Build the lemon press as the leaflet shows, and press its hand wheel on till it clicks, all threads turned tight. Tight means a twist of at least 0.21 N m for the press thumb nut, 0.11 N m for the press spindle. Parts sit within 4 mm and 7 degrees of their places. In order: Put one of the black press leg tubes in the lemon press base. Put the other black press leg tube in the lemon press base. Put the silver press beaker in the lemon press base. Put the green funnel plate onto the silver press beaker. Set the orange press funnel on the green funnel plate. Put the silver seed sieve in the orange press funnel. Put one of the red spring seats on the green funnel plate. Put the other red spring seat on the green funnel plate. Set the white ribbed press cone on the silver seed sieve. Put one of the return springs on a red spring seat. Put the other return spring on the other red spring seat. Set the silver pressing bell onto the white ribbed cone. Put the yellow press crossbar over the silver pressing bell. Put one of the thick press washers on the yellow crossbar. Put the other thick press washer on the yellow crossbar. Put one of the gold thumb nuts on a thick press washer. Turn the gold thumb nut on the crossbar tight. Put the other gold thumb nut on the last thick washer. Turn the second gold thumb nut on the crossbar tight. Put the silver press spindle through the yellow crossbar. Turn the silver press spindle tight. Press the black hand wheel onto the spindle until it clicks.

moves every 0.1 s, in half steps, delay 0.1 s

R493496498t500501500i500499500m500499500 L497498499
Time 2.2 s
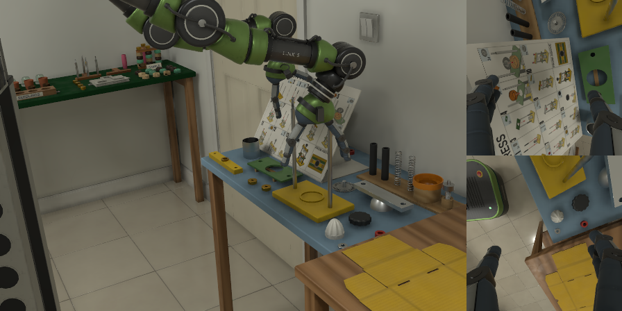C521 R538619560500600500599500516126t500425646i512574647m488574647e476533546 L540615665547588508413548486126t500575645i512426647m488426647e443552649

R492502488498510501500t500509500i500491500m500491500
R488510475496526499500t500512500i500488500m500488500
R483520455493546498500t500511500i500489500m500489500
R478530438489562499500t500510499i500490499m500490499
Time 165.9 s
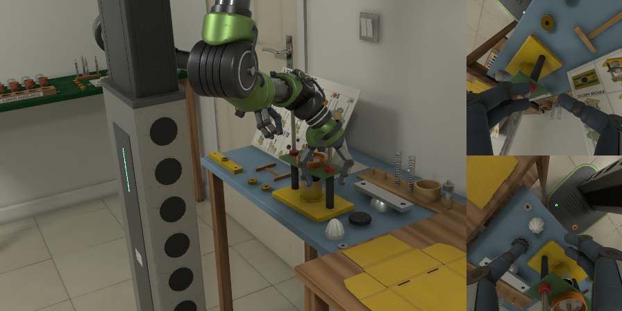C521 R545638564499600500402499520060t500461645i512537646m488538647e490549496 L521632642542585468534518592035t500526630i512474631m488474630e417548620

R534606500 L455452622517424539500
R519586500500512500500 L454450624513424540500
R508554499 L447450622509424541500
L440448620505424541500
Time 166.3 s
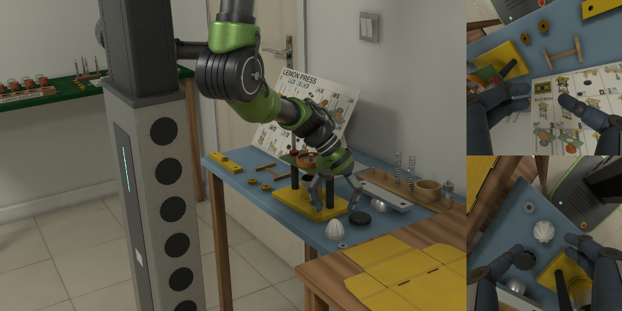C521 R550655564500600500404500530060t500461645i512537646m488538647e492554508 L514625661531595491491513599036t500527630i512474630m488474630e420549617

L429448618500426540500
L419448613497428537500
L406450604495430531500
L396452595496432527500
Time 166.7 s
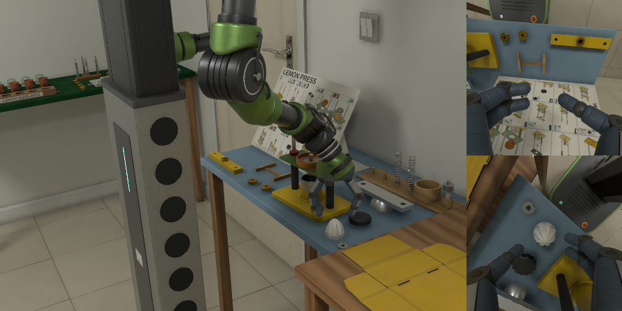C521 R551657564500600500405500530060t500461645i512537646m488538647e493554510 L502617680513599499451507587036t500527630i512474630m488474630e433553615

L384454584496434520500
L376456572497436516500
L370458561498440513500
L371460550499444511500
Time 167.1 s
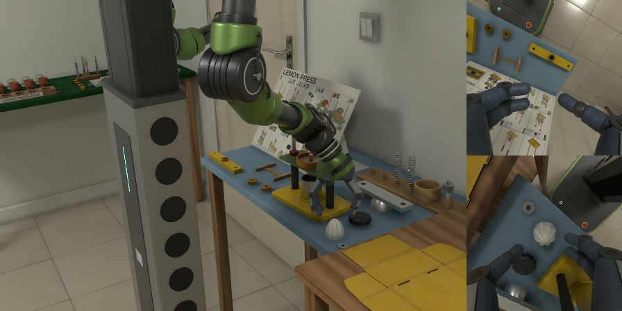C521 R551657564500600500405500530060t500461645i512537646m488538647e493554510 L484610693503600499423503564036t500527630i512474630m488474630e444556613

L390466538502454508500
L416474527502466506500
L449486517503480503500
hold
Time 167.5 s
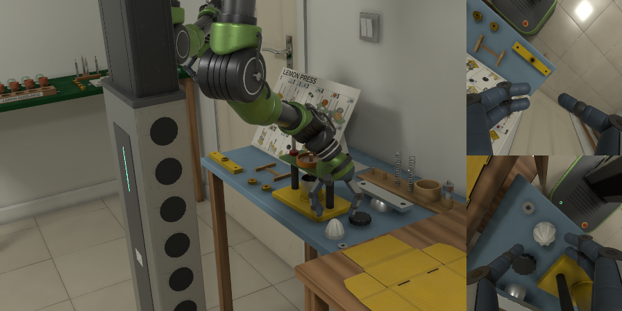C521 R551657564500600500405500530060t500461645i512537646m488538647e493554510 L468606698501600499411501545036t500527630i512474630m488474630e451556612

hold
hold
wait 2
Lt500502502i500498502m500498502
Lt500513511i500488511m500488511
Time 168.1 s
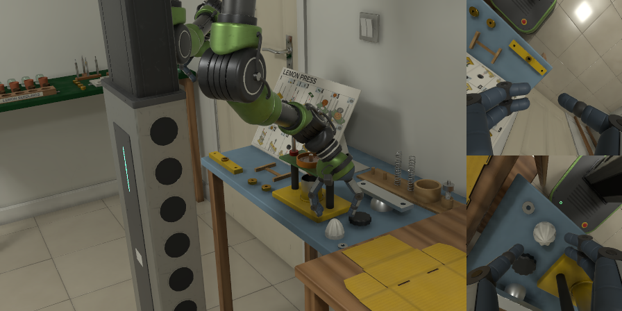C521 R551657564500600500405500530060t500461645i512537646m488538647e493554510 L465605700500600500409500541036t500527630i512474630m488474631e452557612

Lt500530517i500471517m500471517
Lt500540514i500463514m500464514
Lt500534506i500468506m500469506
Lm500482501
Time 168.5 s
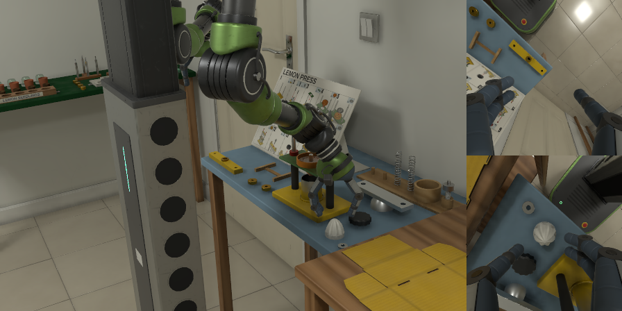C521 R551657564500600500405500530060t500461645i512537646m488538647e493554510 L465605700500600500409500541102t500561647i512442648m488442648e452557612

Lt500509499i500489499m500489499
Lt500504499m500494499
hold
R500510500
R500526500
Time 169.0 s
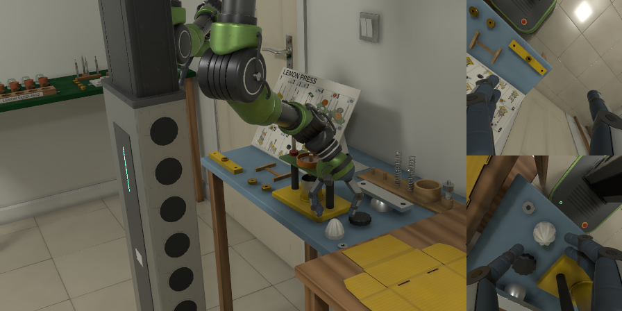C521 R551657564500600500405500530060t500461645i512537646m488538647e493554510 L465605700500600500409500541126t500575646i512426647m488427647e452557612

R500542500
R499554498
R497554499
R497546499
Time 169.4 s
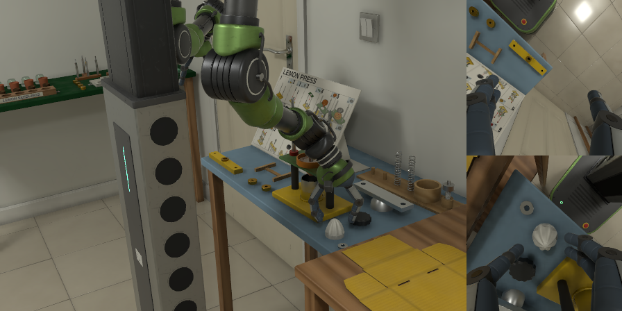C521 R551661564500600500405500530060t500461645i512537646m488538647e495555512 L465605700500600500409500541126t500575645i512426647m488426647e452557612

R498532501
hold
hold
R499502498
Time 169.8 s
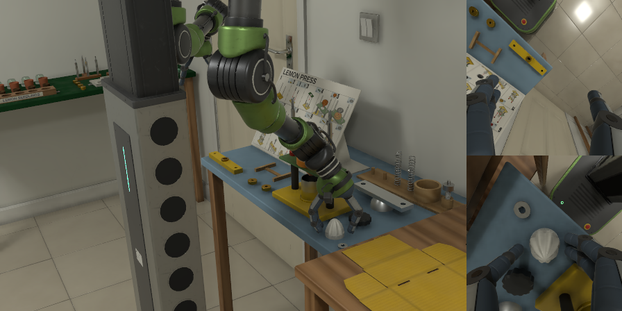C521 R551669564500600500405500530060t500461645i512537646m488538647e497556516 L465605700500600500409500541126t500575645i512426647m488426647e452557612

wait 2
Rt500504500i500496500m500496500 Lt500495500i500504500m500504500
Rt500512500i500488500m500488500 Lt500488500i500512500m500512500
Rt500512500i500488500m500488500 Lt500488500
Rt500512500i500488500m500488500 Lt500489499i500510499m500510499
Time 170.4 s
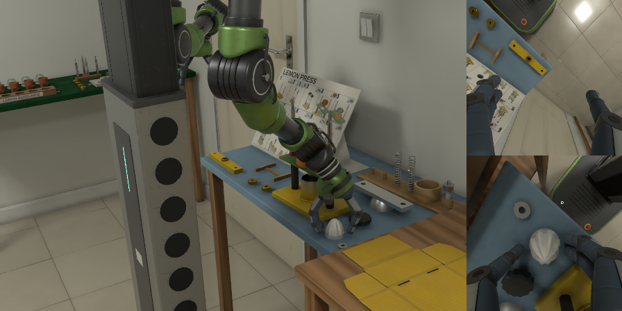C521 R551669564500600500405500530057t500462645i512536647m488536647e497556516 L465605700500600500409500541126t500573646i512429647m488429647e452557612

Rt500503500i500498500m500498500 Lt500489499i500510499m500510499
Rt500506498i500496499m500496499 Lt500489500i500511500m500511500
Rt500511496i500492497m500492497 Lt500488500i500512500m500512500
Rt500513496i500490497m500490497 Lt500487500i500512500m500513500
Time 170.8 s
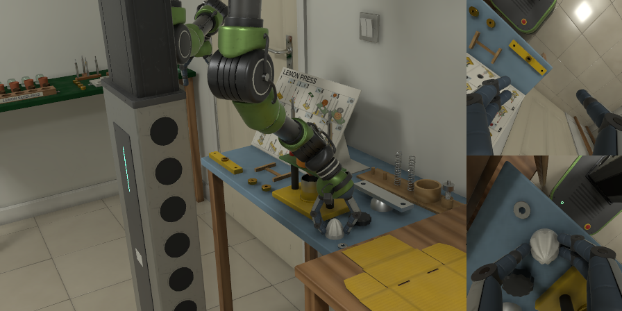C521 R551669564500600500405500530040t500471646i512528647m488528647e497556516 L465605700500600500409500541094t500556645i512445647m488445646e452557612

Rt500513496i500489497m500489497 Lt500488500i500512500m500512500
Rt500512497 Lt500488500i500512500m500512500
Lt500489500i500512500m500512500
Lt500497500i500502500m500502500
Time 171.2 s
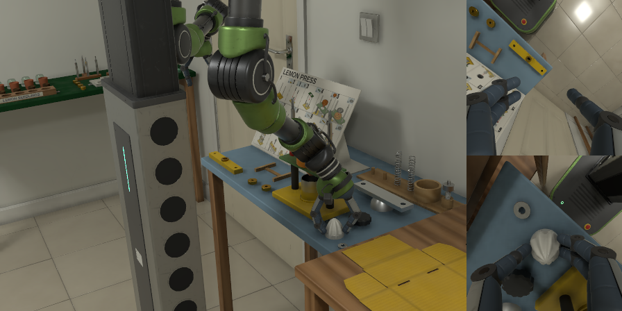C521 R551669564500600500405500530037t500473645i512527646m488527646e497556516 L465605700500600500409500541066t500541645i512459647m488459647e452557612

Lt500494499i500504499m500505499
Lt500499500i500501500m500501500
Lt500496500i500504500m500504500
Lt500499500
Lt500497500i500502500
Lt500494499i500504499m500504499
R500498500 Lt500500501i500501500m500501500
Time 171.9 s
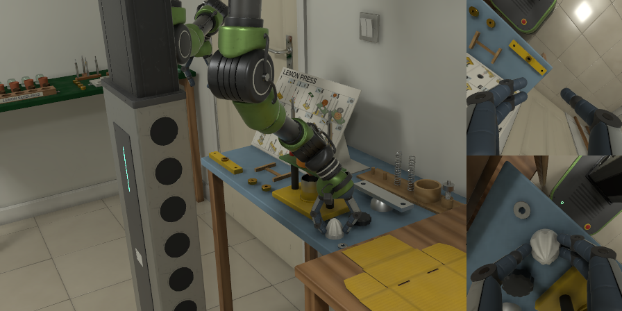C521 R551669564500600500405500530037t500473645i512527646m488527646e497556516 L465605700500600500409500541049t500533645i512467646m488468646e452557612

R500492500 Lt500502500m500499500
R500482500
R499464498
R500448500
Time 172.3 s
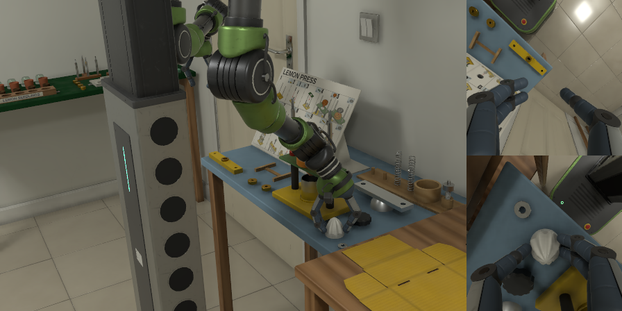C521 R551669564500600500405500530037t500473645i512527646m488527646e497556515 L465605700500600500409500541047t500532645i512468646m488469646e452557612

R500440500
R497444499
R498460501
R497478499
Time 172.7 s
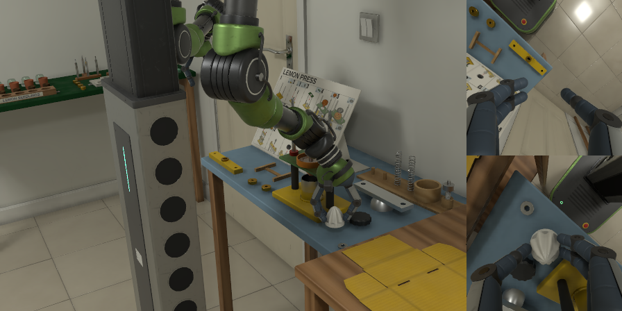C521 R551660564500600500405500530037t500473645i512527646m488527646e494555511 L465605700500600500409500541049t500533645i512468646m488468646e452557612

hold
hold
hold
hold
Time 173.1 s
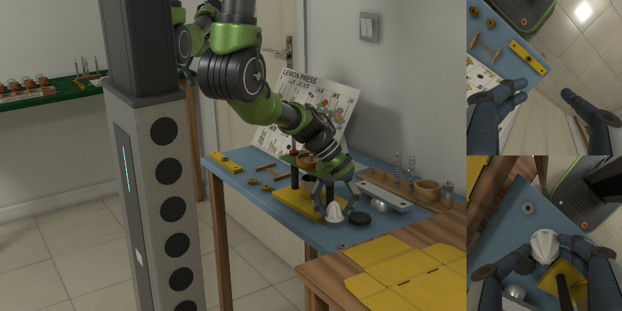C521 R550657564500600500405500530037t500473645i512527646m488527646e493554509 L465605700500600500409500541049t500533645i512468646m488468646e452557612

hold
R495492504499498498500
R486484509499496498500
R473470519499492498500
R457456529499488498500
R442438542499484498500
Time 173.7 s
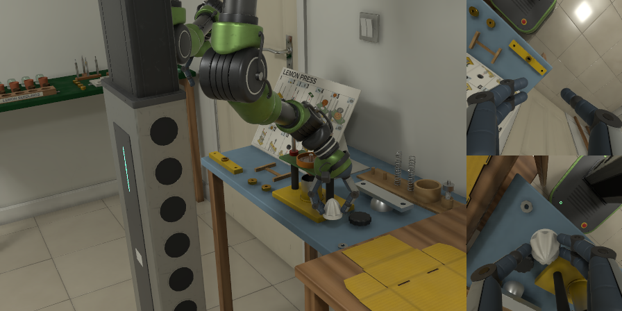C521 R549656565501600500404501529037t500473645i512527646m488527646e494554508 L465605700500600500409500541049t500533645i512468646m488468646e452557612

R431426552499480496500
R426418564499478496500
R427416572499476496500
R433420585499476496500
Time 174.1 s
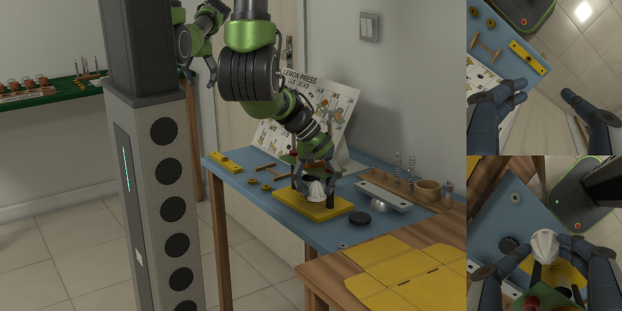C521 R539644573503600499402503519037t500473645i512527646m488527646e502553501 L465605700500600500409500541049t500533645i512468646m488468646e452557612

R443424596499474498500
R466432608500476500500
R490440617501478502500
R520452620501484504500
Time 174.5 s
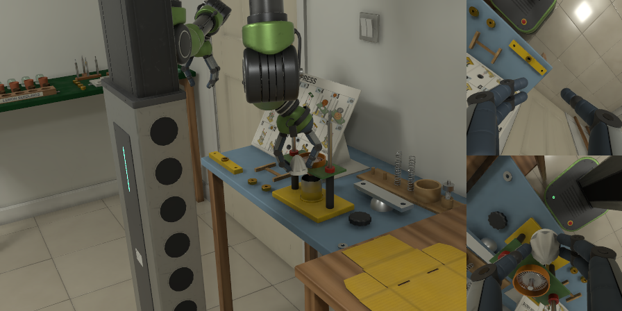C521 R530632587505600499400505505037t500473645i512527646m488527646e511555505 L465605700500600500409500541049t500533645i512468646m488468646e452557612

R543464619502488506500
R557476612502492506500
R562484602502494506500
R553502573
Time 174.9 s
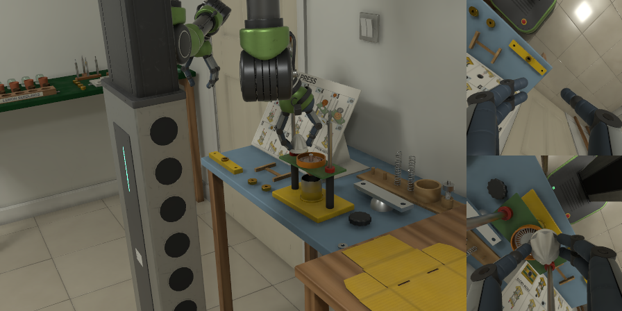C521 R535626606503600500400503497037t500473645i512527646m488527646e509558521 L465605700500600500409500541049t500533645i512468646m488468646e452557612

R540516540501498504500
R521520514
hold
hold
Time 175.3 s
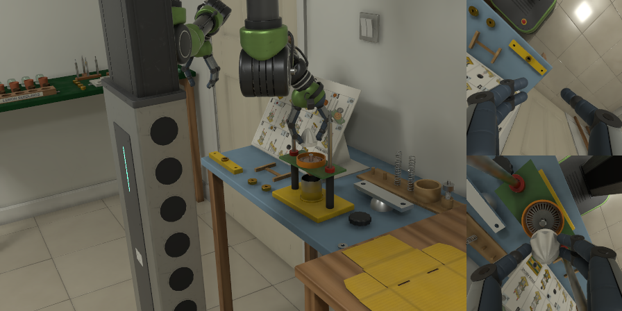C521 R542627616500600500400500496037t500473645i512527646m488527646e509559530 L465605700500600500409500541049t500533645i512468646m488468646e452557612

hold
hold
hold
R499502485
R501504470
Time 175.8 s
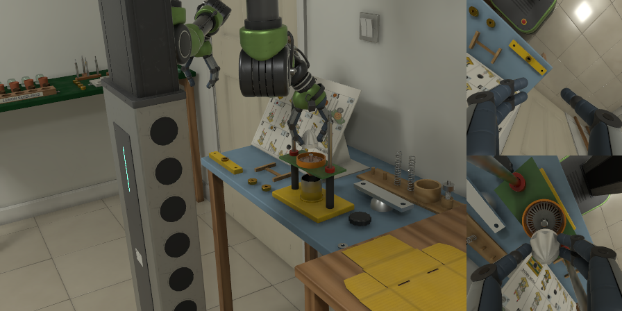C521 R542628616500600501400500496037t500473645i512527646m488527646e509559531 L465605700500600500409500541049t500533645i512468646m488468646e452557612

R499506458503500501500
R498508456
R498510467
R500516479
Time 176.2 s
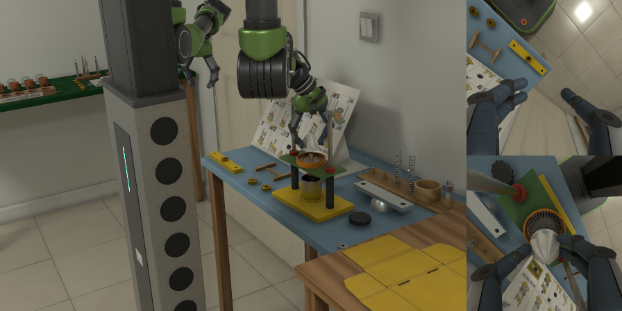C521 R542629611499600501400499495037t500473645i512527646m488527646e508559526 L465605700500600500409500541049t500533645i512468646m488468646e452557612

hold
hold
hold
hold
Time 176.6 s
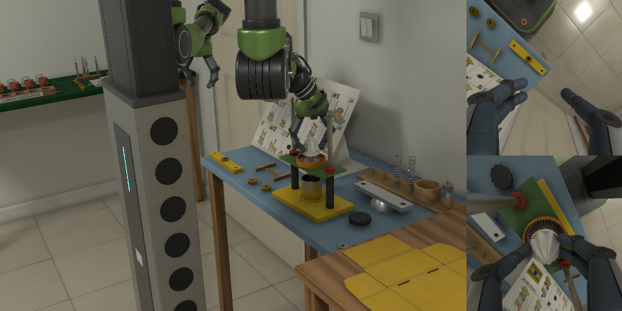C521 R542631609499600502400499495037t500473645i512527646m488527646e508559524 L465605700500600500409500541049t500533645i512468646m488468646e452557612

hold
R497502499
R497506499
R497510499
R497512499
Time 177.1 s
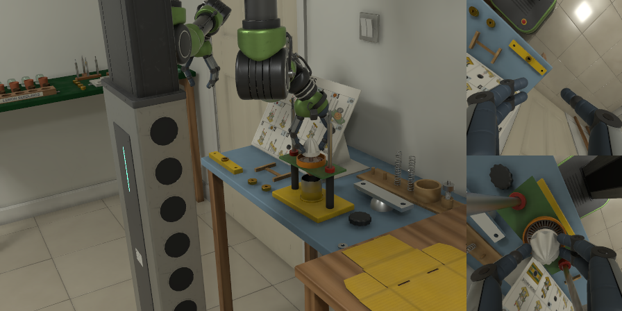C521 R542631608499600502400499496037t500473645i512527646m488527646e508559524 L465605700500600500409500541049t500533645i512468646m488468646e452557612

R500512500
R500512500
R500512500
R500512500
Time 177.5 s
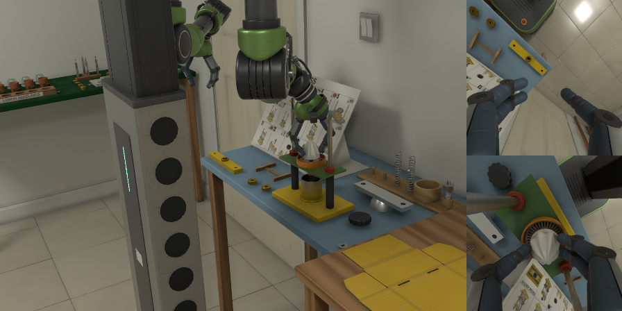C521 R542633609499600501400499495037t500473645i512527646m488527646e508559524 L465605700500600500409500541049t500533645i512468646m488468646e452557612

R501512502
R501512502
R500510500
hold
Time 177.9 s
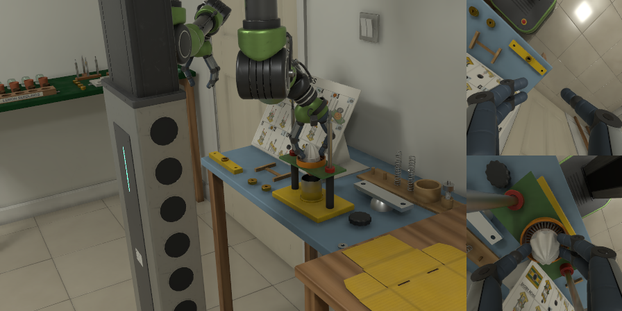C521 R542635609499600501400499495037t500473645i512527646m488527646e508559525 L465605700500600500409500541049t500533645i512468646m488468646e452557612

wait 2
Rt500509498i500491498m500491498
Rt500503499i500497499m500496499
Rt500499500i500501500m500501500
Rt500498500i500502500m500502500
Rt500497500i500503500m500504500
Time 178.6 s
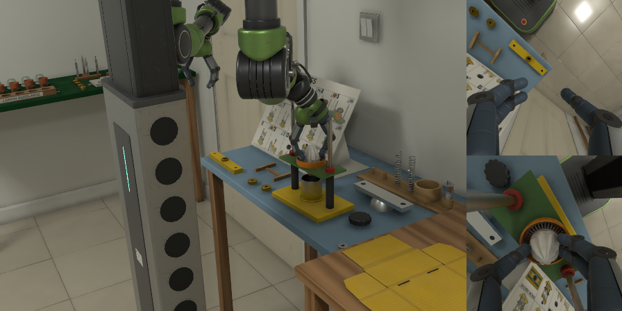C521 R542636609499600502400499496039t500472645i512527646m488527646e508559525 L465605700500600500409500541049t500533645i512468646m488468646e452557612

Rt500496500i500504500m500504500
Rt500495500i500505500m500504500
Rt500494501m500504500
Rt500493501i500503500m500504500
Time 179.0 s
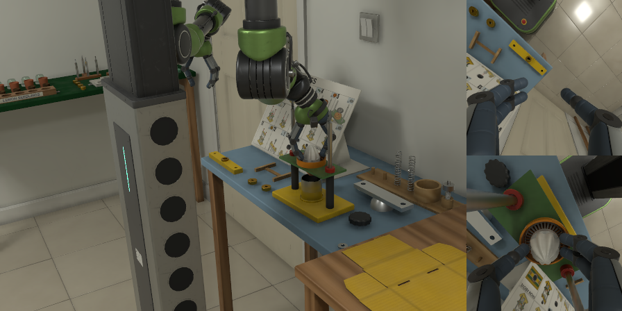C521 R542636609499600502400499495046t500469645i512531646m488531646e508559525 L465605700500600500409500541049t500533645i512468646m488468646e452557612

Rt500493501i500503500m500504500
Rt500492501i500504501m500505501
L499498498
Rt500492501i500505501m500506501
hold
R499500498t500491501i500506501m500507501
R499488498
R502472499t500490501i500507501m500507501
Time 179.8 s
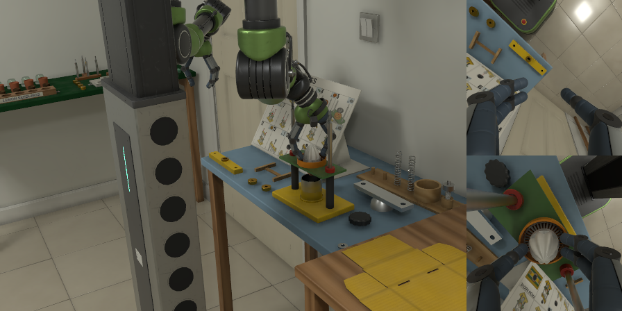C521 R542636609499600502400499495048t500467645i512532646m488532646e508559525 L465605700500600500409500541049t500533645i512468646m488468646e452557612

R506444506493498498500t500494500i500505500m500503500
R516420516487498494500t500503500i500499500m500498500
R545418528482494491500t500506499i500497499m500496499
R575434537480490490500
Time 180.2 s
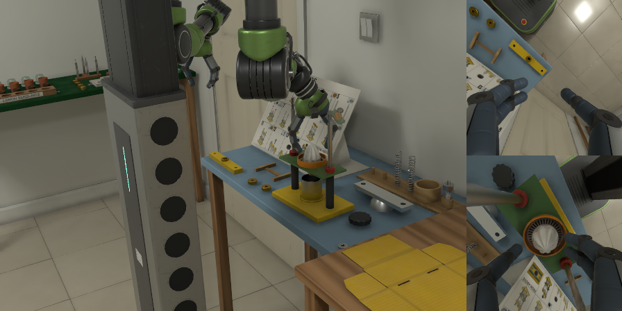C521 R543629610500600499400500495062t500459646i512537647m488538647e508559526 L465605700500600500409500541049t500533645i512468646m488468646e452557612

R605466539485488492500t500503500m500498500
R622492538494486494500i500499500
R629514534501486496500
R629526530506484494500
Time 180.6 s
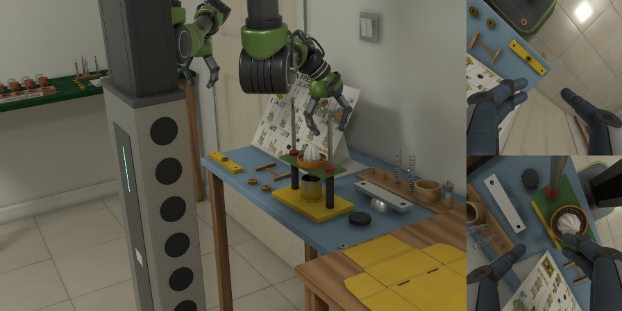C521 R558621616505599491401504489054t500464646i512535646m488534647e511559537 L465605700500600500409500541049t500533645i512468646m488468646e452557612

R629532528509484495500
R628534526511484494500
R628532526511486496500
R629532528511486496500
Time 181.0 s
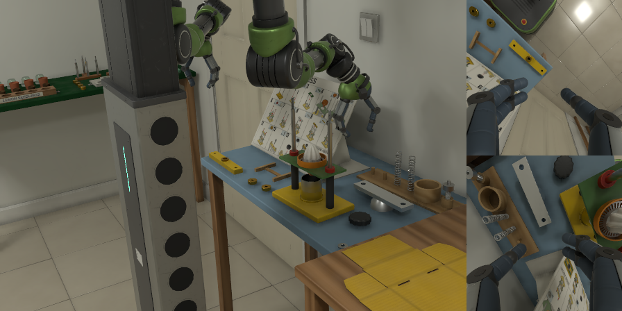C521 R579626621507600494402506480053t500464646i512534646m488534647e516558546 L465605700500600500409500541049t500533645i512468646m488468646e452557612

R627532528511486496500
R624534527510486497500
R597542519508488498500
R563548511506492498500
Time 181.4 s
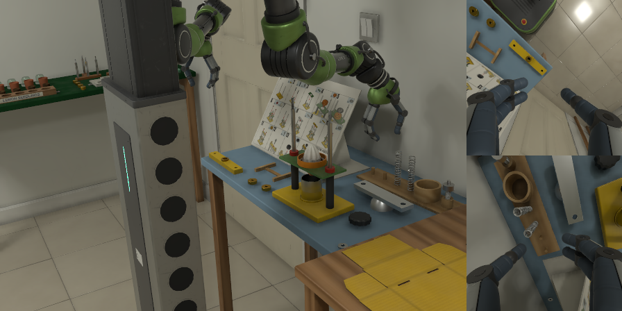C521 R599631626509600500404508473053t500464646i512534646m488534647e526556555 L465605700500600500409500541049t500533645i512468646m488468646e452557612

R529540505
R509524501
hold
hold
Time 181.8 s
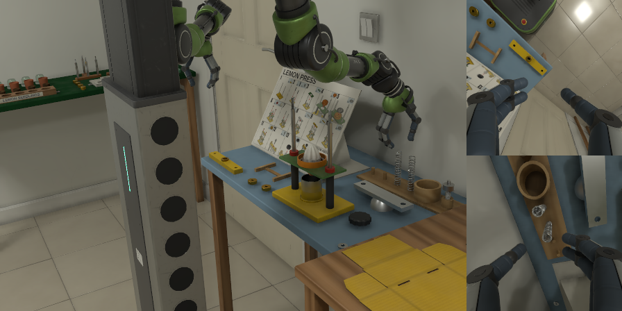C521 R608638628509600503405509470053t500464646i512534646m488534647e532553560 L465605700500600500409500541049t500533645i512468646m488468646e452557612

hold
hold
R499516498t500505500i500495500m500495500
R499532498
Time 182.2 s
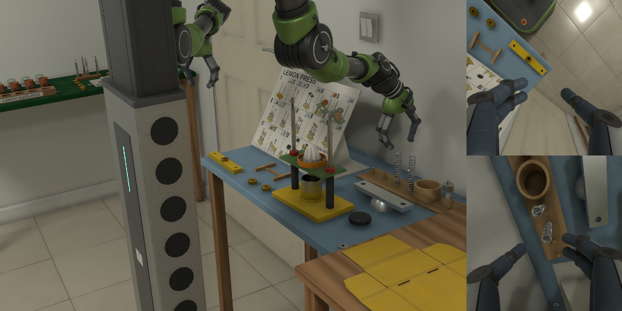C521 R607638628509600503405510470053t500465646i512534646m488534647e532553560 L465605700500600500409500541049t500533645i512468646m488468646e452557612

R499548498t500505500i500495500m500495500
R499554498502500499500t500506500i500495500m500495500
R499550498i500495500m500495500
R499540498t500504499i500497500m500496499
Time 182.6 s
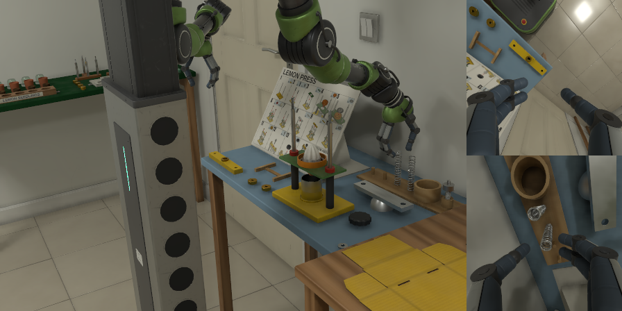C521 R608644628509600503405510470042t500470646i512529647m488529647e535552563 L465605700500600500409500541049t500533645i512468646m488468646e452557612

Rt500502500i500498500m500498500
R499510498m500499500
hold
hold
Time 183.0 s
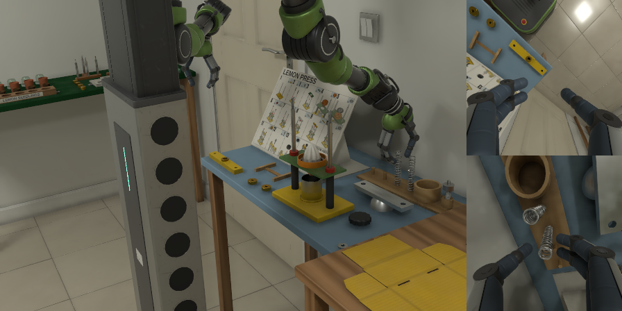C521 R608650628510599503405510470035t500474646i512526646m488526647e537550565 L465605700500600500409500541049t500533645i512468646m488468646e452557612

hold
Rt500505500i500496500m500496500
Rt500506500i500495500m500495500
Rt500506500m500495500
Rt500506500i500495500m500495500
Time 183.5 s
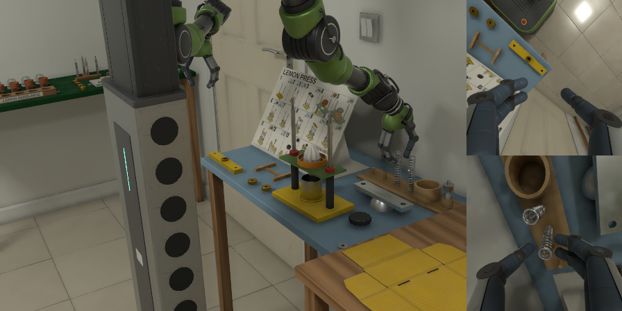C521 R608650628510599504405510470029t500478646i512523646m488523647e537550565 L465605700500600500409500541049t500533645i512468646m488468646e452557612

Rt500506500i500495500m500495500
Rt500506500i500495500m500495500
Rt500506500i500495500m500495500
Rt500506500i500495500m500495500
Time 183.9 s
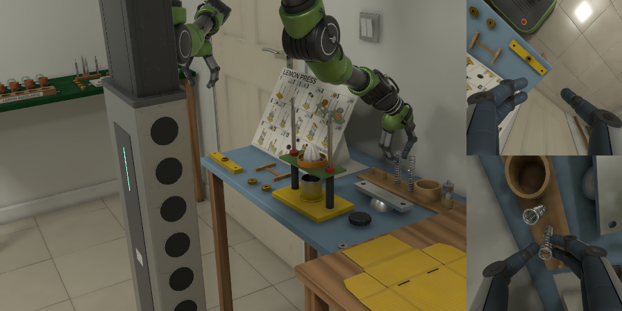C521 R608650628510599504405510470015t500485646i512517646m488517647e537550565 L465605700500600500409500541049t500533645i512468646m488468646e452557612

Rt500501500i500495500m500498500
Rt500506497i500496498m500496498
Rt500511494i500493496m500492496
Rt500516492i500490495m500488495
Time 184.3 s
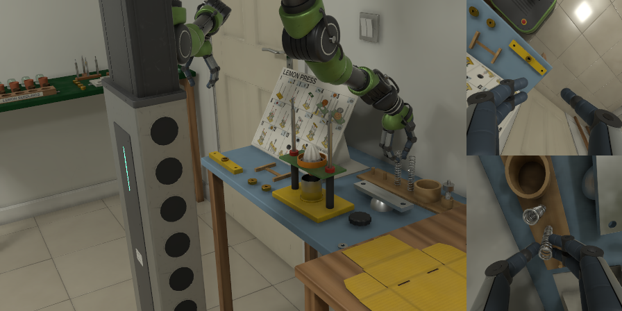C521 R608650628510599504405510470011t500487646i512515647m488515647e537550565 L465605700500600500409500541049t500533645i512468646m488468646e452557612

hold
R497490499t500513494
R497480499
R499464498
